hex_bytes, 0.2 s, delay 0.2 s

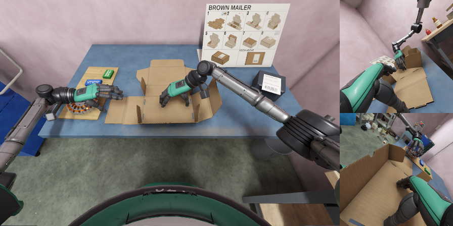R 24 500 384, -3 100 1, -100 -3 -2, 96, tips 15 -11 123, 21 104 125, 4 106 125, -12 107 122, -28 103 103. L -253 466 362, 62 78 12, -76 63 -16, 96, tips 15 16 122, 21 -104 125, 4 -107 125, -12 -106 122, -28 -105 102. Base. Head 0 52. Camera 1336, 0 83 56, 100 0 0

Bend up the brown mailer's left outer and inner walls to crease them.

8008008008008008001AA8008008008008008008008008008008008008008008008157BC82F80B8098160E58077DC803800800800800800800800800800800800800800800800800800
